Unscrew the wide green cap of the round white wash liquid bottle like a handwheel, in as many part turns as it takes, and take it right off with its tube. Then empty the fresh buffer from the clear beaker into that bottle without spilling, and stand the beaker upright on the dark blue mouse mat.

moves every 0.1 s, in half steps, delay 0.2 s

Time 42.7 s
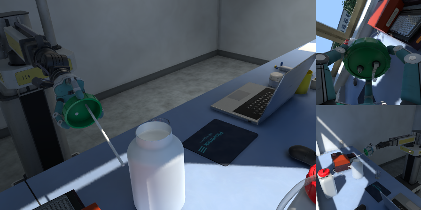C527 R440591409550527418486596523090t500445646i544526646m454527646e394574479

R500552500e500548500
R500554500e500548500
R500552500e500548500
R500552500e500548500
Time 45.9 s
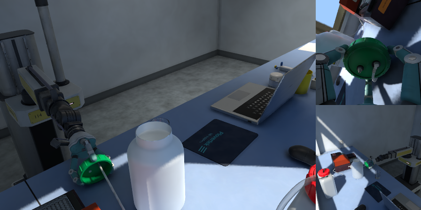C527 R440637410551525418487597521090t500445646i544526646m455527646e394621480

R500504500
R500508500
R500508500
hold
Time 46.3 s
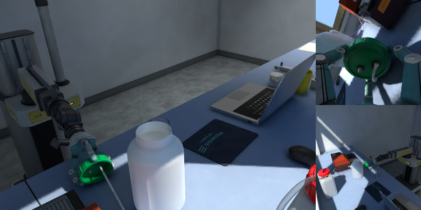C527 R440638409551525418487597522090t500445646i544526646m455527646e394622480

R500498500
hold
hold
hold
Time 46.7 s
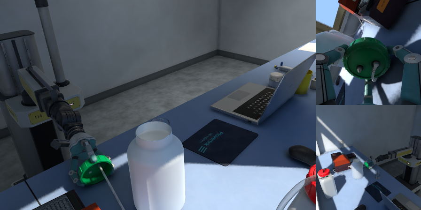C527 R439638410551525417487597521090t500444646i544526646m454527646e394623480

hold
R500500500t500525498i468481491m533481492
Rt500502500i497498500m503498500
Rt500499500i500500501m500500501
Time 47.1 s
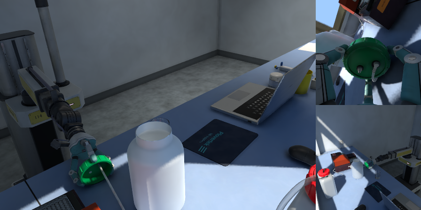C527 R440638410551525417487597521090t500444646i544526646m454527646e394623480

Rm500501500
Rt500501500i500501500m500501500
Rt500501500
Rt500497500i503502500m497502500
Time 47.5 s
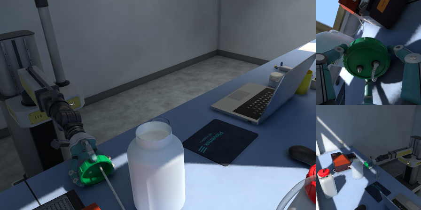C527 R440638410551525417487597521096t500441646i546527647m452528647e394623480

Rt500494501i508504500m494503500
hold
Rt500499501i504502500m497501500
Rt500503500
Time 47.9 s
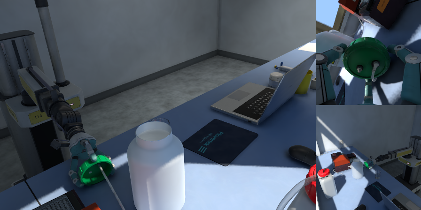C527 R440638410551525417487597521105t500437646i550529647m449530647e394623480

hold
R499498502t500499500i502501500m498501500
R494498508t500495500i504503500m496502500
R489500517
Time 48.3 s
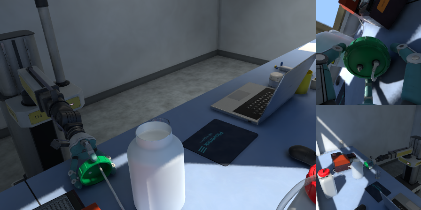C527 R440638410551525417487597521106t500439647i553530647m447531647e394623480

R484500528
R483500530
R482498527
R488500521
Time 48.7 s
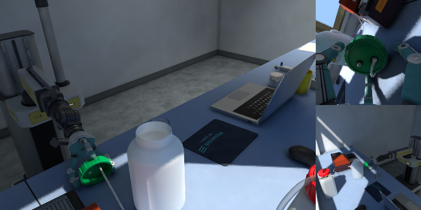C527 R437638414551525417487597521115t500434647i557533647m443533647e391623485

hold
R498500504
hold
hold
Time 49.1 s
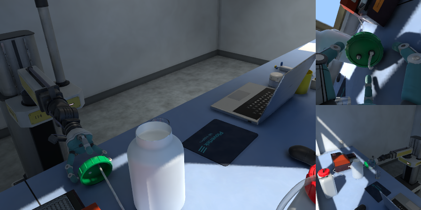C527 R435638417551525417487597521116t500434647i557533647m443533647e389623487

R500498500
R500492500e501492498
R500482500e501482498
R500472500e501472498
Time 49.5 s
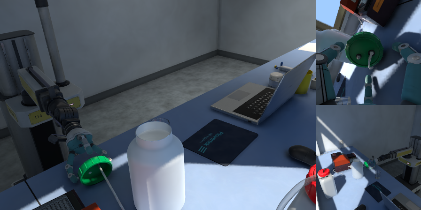C527 R435638417551525417487597521116t500434647i557533647m443533647e389622487

R500464500e500464500
R500456500e500458500
R500446500e500454500
R500440500e499452502
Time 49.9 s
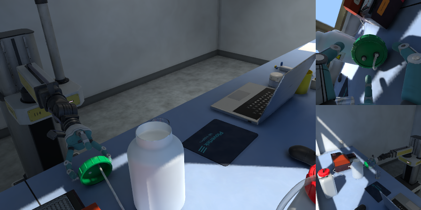C527 R435631417551525418487597521116t500434647i557533647m443533647e389615487

R500442500e499452502
R500444500e500452500
R500444500e500452500
R500446500e500452500
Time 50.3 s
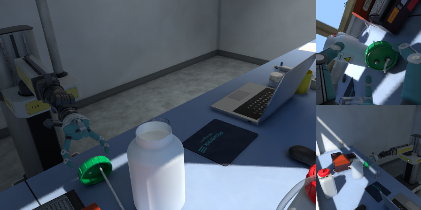C527 R435620417551524417488597520116t500434647i557533647m443533647e389605487

R500448500e500452500
R500448500e500452500
R500448500e500452500
R500448500e500452500
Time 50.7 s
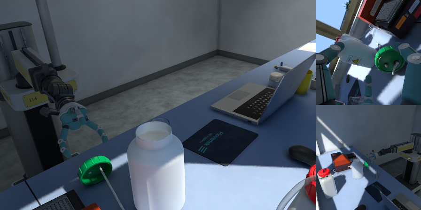C527 R435611417551523417488597520116t500434647i557533647m443533647e389595487

R500448500e500452500
R500446500e500452500
R500448500e500452500
R500446500e500452500
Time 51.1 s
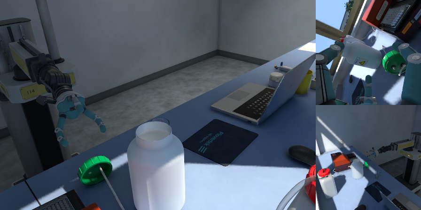C527 R435600417551524417488597520116t500434647i557533647m443533647e389585487

R498446499e500452500
R498446499e498452499
R500446500e500452500
R501448498e500452500
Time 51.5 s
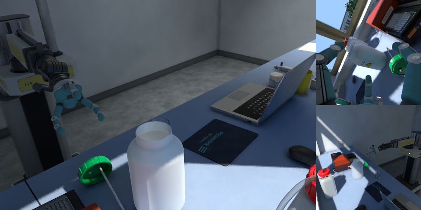C527 R435591417551523417488597520116t500434647i557533647m443533647e389575487

R500448500e500452500
R500448500e500452500
R500446500e500452500
R500450500e500452500
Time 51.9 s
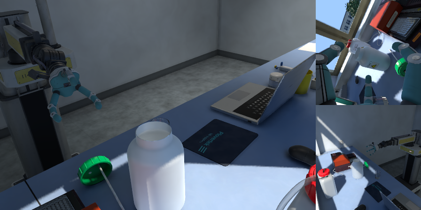C527 R435581417551524417488597520116t500434647i557533647m443533647e389565487

R500458500e501452498
R500470500e501464498
R500480500e501478498
hold
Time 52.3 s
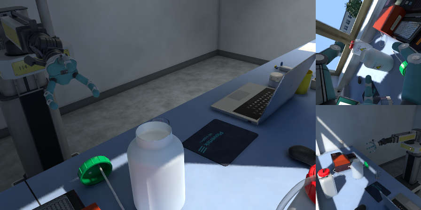C527 R435571417551525418487597521116t500434647i557533647m443533647e389556487

hold
hold
R498512521511502492500t500506500i498499500m502499500
R498526546527506482500t500507500i497498500m504498500
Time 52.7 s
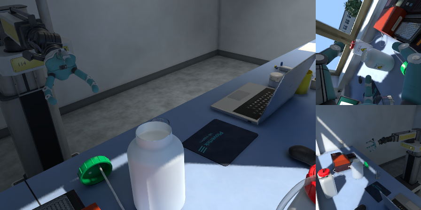C527 R435570417551525418487597521116t500434647i557533647m443533647e389555487

R498544577545514471500
R502560595558520464500i497498500m504498500
R507570604569526460500i497498500m504498500
R510560583561524467500i497498500m503498500
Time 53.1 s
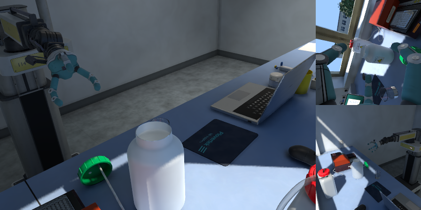C527 R435579431549539422507588548106t500440647i554531647m447531647e389555497

R507536544535514484500t500501500i497498500
R504514511t500509500i487492500m513492500
R503504499503500499500t500499500i500499500m500499500
R501500498t500503500i495497500m505497500
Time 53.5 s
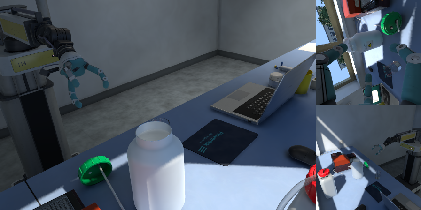C527 R436587442547552429525570567101t500441647i551529647m450529647e390555503

Rt500497500i505503500m494503500
hold
hold
R501502503503500499500
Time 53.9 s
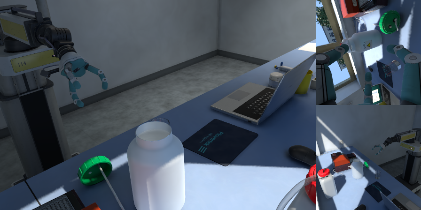C527 R436587442548552429525569568094t500443647i547527647m453527647e390555503

R502504505503502499500
R502504505503502499500
hold
hold
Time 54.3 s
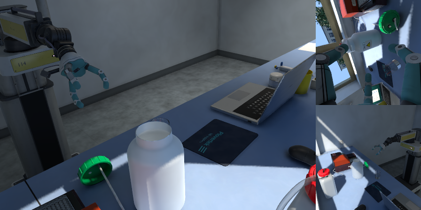C527 R436587442547553430526568569099t500443647i550529647m450528647e390555503

hold
R514508507512508490500
R533518514526516479500
R556532523544528470500
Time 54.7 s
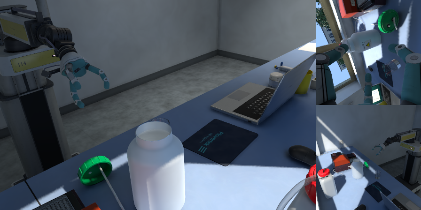C527 R436588443547554430526567569099t500443647i550529647m450528647e391555503

R569542527555538465500
R576548526562548464500
R577550524564552469500
R575552519565554476500
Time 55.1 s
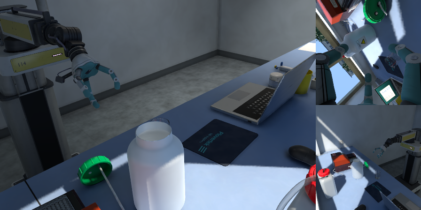C527 R449596448544567440558529576099t500443647i550529647m450528647e404555501

R575552515565558481500
R575550510562562488500
R574546508561564494500
R574542508557566501500
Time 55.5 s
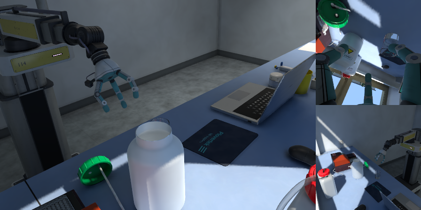C527 R463605452536582456584493555099t500443647i550529647m450528647e424555493

R574538503555568507500
R573530500551570514500
R571522497548568519500
R558512495539556519500
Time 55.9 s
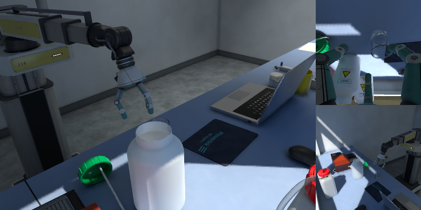C527 R479615454515597481599485499099t500443647i550529647m450528647e450555480

R541506493528540516500
R521502499515522510500
hold
hold
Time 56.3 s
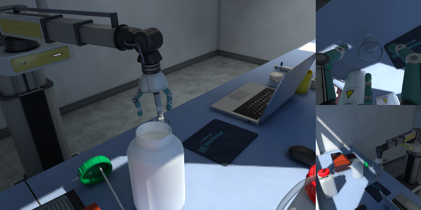C527 R487616454501600499595499468099t500443647i550529647m450528647e468555468

hold
hold
R501508498e500508500
R501524498e500524500
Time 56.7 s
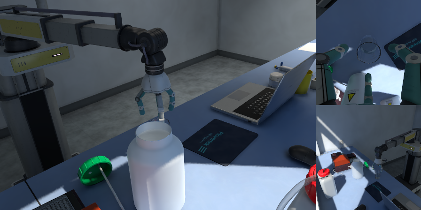C527 R488616454500600500594500467099t500443647i550529647m450528647e468555468

R501542498e500540500
R500556500e500548500
R500562500e499548502
R500560500e499548502
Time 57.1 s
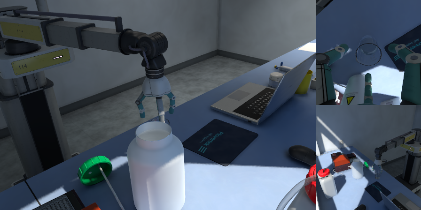C527 R488623454500600500594500467099t500443647i550529647m450528647e468562468

R500560500e500548500
R500554500e499546502
R500538500e499540502
R500520500
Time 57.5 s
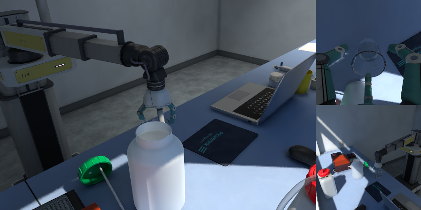C527 R488633454500600500594500467099t500443647i550529647m450528647e468572468

hold
hold
hold
hold
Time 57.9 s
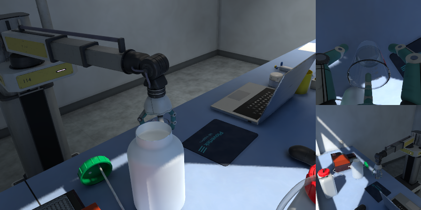C527 R488636454500600500594500467099t500443647i550529647m450528647e468574468

R504500497
R508500497t500503500i499500500m501500500
Rt500506500i496498500m504498500
Rt500510500i493496500m507496500
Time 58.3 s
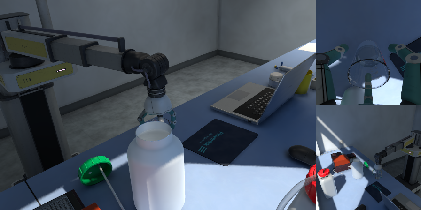C527 R488636454500600500594500467099t500443647i550529647m450528647e469574467

Rt500510500i491495500m509495500
Ri490494500m510494500
Rt500506500i490494500m510494500
Rt500508500i490494500m510494500
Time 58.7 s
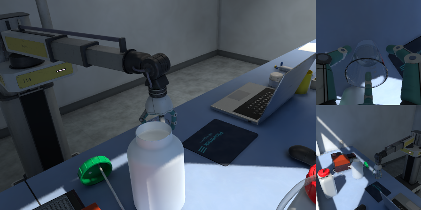C527 R489636454500600500594500467081t500453647i543525647m457525647e469574467

Rt500510500i490494500m510495500
Rt500499500i495497500m500500499
Rt500504498i495497498m505496498
Rt500511497i486492495m514490495
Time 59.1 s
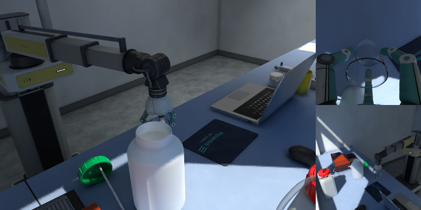C527 R489636454500600500594500467066t500458647i534520648m465521648e469574467

Rt500519495i479488492m523486492
R500498500t500521495i478487492m525485492
hold
Rm523485492
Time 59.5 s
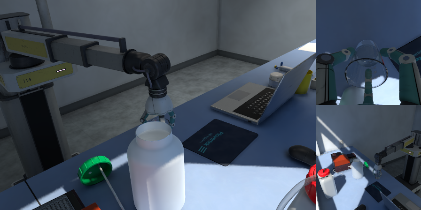C527 R489636454500600500594500467063t500458646i532519646m466520646e469574467

hold
hold
R500496500
R500486500e500486500
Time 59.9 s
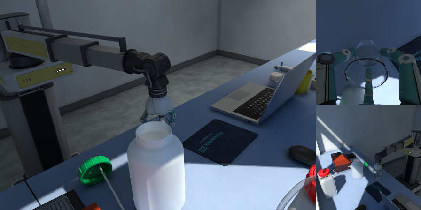C527 R489636454500600500594500467063t500458646i532519646m466521646e469574467

R500470500e500470500
R500454500m522484492e500458500
R500440500e500452500
R498436499e500452500
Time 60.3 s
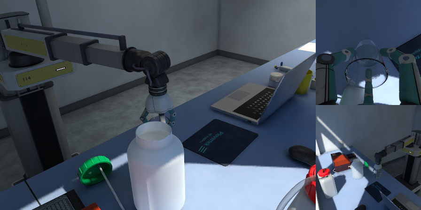C527 R489632454500600500594500467063t500458646i532519646m466521646e469569467

R498438499e500452500
R500438500e500452500
R500438500e500454500
R500438500m522483492e500454500
